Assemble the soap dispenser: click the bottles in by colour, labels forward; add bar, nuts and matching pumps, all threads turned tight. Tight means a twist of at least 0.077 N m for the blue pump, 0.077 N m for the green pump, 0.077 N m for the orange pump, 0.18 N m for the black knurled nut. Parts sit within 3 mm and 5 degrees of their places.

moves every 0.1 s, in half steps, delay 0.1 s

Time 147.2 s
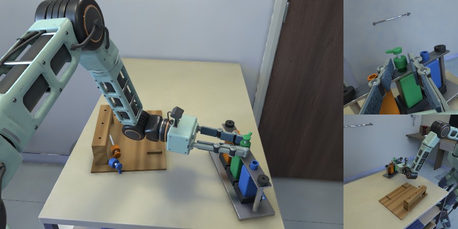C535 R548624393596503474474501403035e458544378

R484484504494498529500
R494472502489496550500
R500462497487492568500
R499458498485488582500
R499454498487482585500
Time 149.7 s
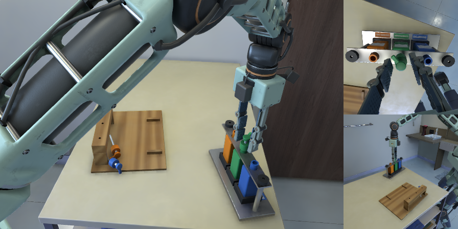C535 R552619392501600500548500412039e505514326

R500500500
R500500500500500500476
hold
hold
hold
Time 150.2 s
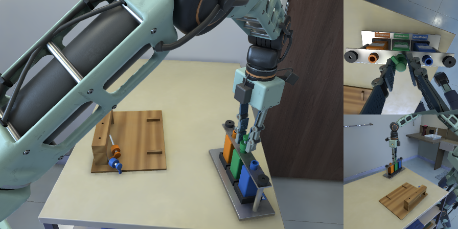C535 R552619392501600500548500412026e505514326

hold
hold
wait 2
R500502500500550500506
R500502500500600500500
R500502500500616500500
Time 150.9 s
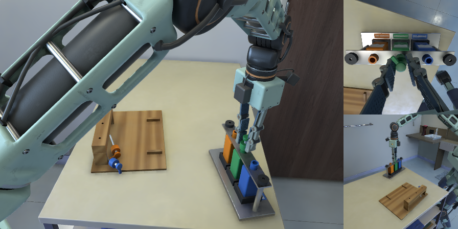C535 R552619392500600500525500403025e504513328

R500502500500618500500
R500502500500618500500
R500502500500618500500
R500502500500618500500
R500502500500618500500
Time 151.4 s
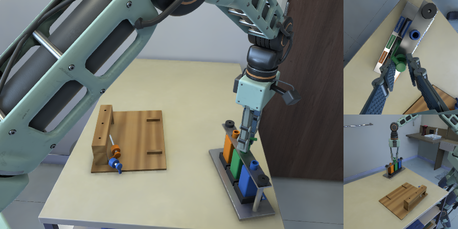C535 R552619392500600501425501434026e498511334

R500502500498618501500
R500502500498618501500
R500502500497618500500
R500502500499618498500
R500502500500618500500
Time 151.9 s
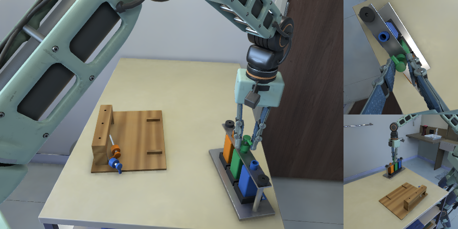C535 R552620392500600500407500537026e492510340

R500502500500618500500
R500502500500618500500
R500502500500618500500
R500502500500618500500
R500502500500618500500
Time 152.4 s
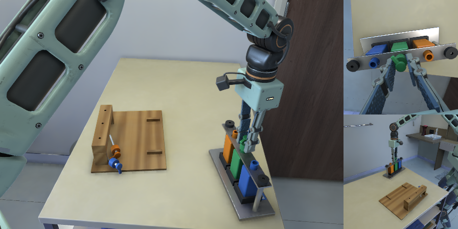C535 R552620392501600501502499600026e486511347

R500502500500618500500
R500502500500620500500
R500502500500620500500
R500502500500618500500
R500502500500618500500
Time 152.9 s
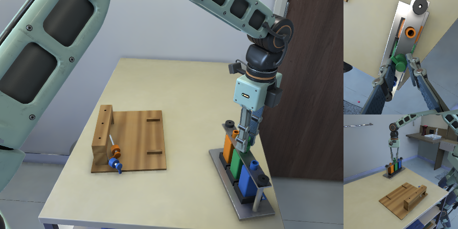C535 R552620392501600501590499543026e481514353

R500502500500618500500
R500502500500618500500
R500502500498618501500
R500502500498620501500
R500502500499610498500
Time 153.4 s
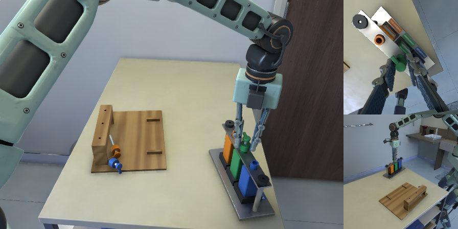C535 R552620392500600501585500448026e476518359

R500502500499570498500
R500502500500526500500
hold
hold
R500502500500498500510
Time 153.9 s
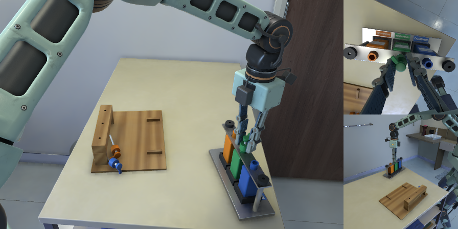C535 R552620392501600500556500417026e475519361

R500502500500498500508
hold
hold
R500494500500492500500
R500462500500452500500
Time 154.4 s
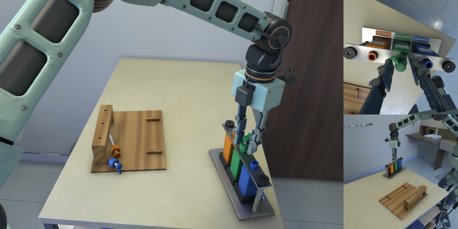C535 R552620392501600500557500418034e475519361

R500434500500410500500
R500448500500388500500
R500482500498384501500
R501500502498384501500
R502502499500384500500
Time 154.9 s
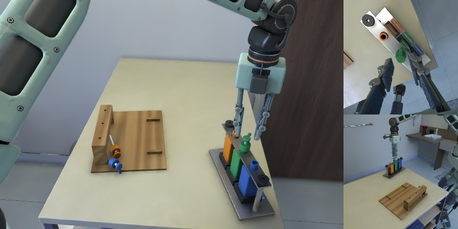C535 R551611392501600500600499492034e478512353

R500500500501384502500
R500500500501384502500
R500500500500384500500
R499500498500384500500
R500500500500384500500
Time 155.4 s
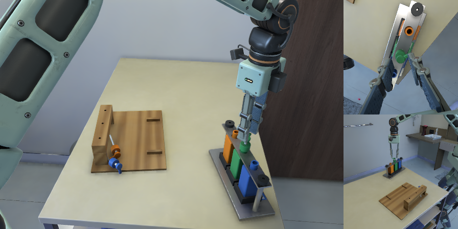C535 R551611392501600500544499590034e483509347

R501500502500384500500e516496484
R500500500501382502500
R500500500501384502500
R502500499500384500500
R498500501500384500500
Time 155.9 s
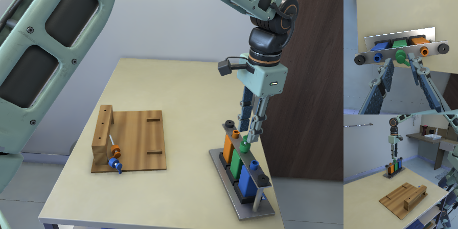C535 R552611392500600501450500586034e488508341

R498500501500384500500
R500500500500384500500
R500500500500384500500
R500500500500384500500
R500502500500382500500
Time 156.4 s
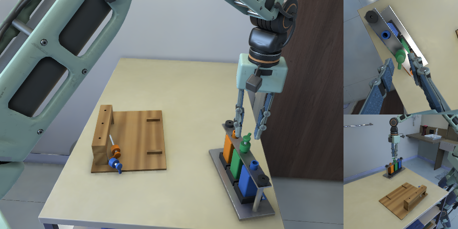C535 R552611392501600500401501485034e493507335

R500502500500384500500
R500500500500384500500
R500500500500384500500
R500500500500382500500
R500500500500384500500
